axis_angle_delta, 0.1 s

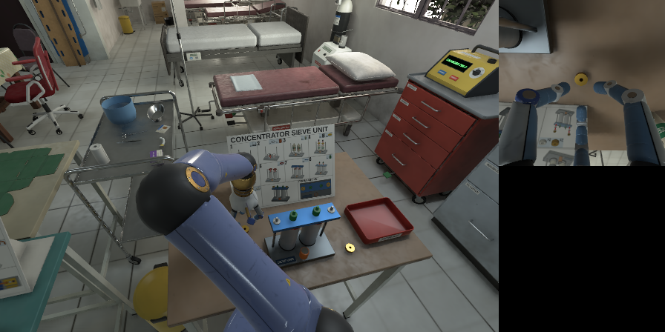R 466 47 81, 0 0 -100, 48 88 0, 42, tips 0 -29 146, 26 14 146, -25 14 146. Base. Camera 21 133 760, 71 -16 -69, -23 -97 0

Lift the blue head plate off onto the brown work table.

position: 0.0 -0.1 5.4; rotation: -0.25 0.94 -0.22 0.3; gripper: 4.4; thumb: 0.0 -0.1 0.0; index: 0.0 0.0 0.0; middle: 0.0 0.0 0.0
base: 0.0 0.0 0.0
